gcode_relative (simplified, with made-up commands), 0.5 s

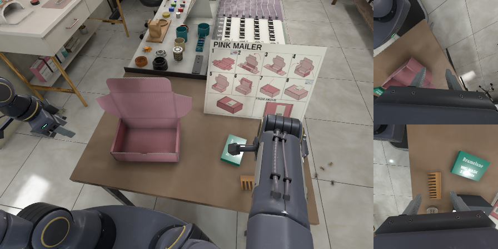R 300 -371 107, 3 -10 -99, 99 16 2, 73. L 332 248 162, 23 -14 -96, 60 80 2, 50. Base. Camera 49 -205 677, 56 12 -82, 16 -99 -3

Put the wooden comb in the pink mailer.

T1 G91 G1 X-1.5 Y-8.9 Z-33.7 A0.1 B0.6 C-1.4 S73.3
T2 G91 G1 X0.3 Y-0.5 Z0.5
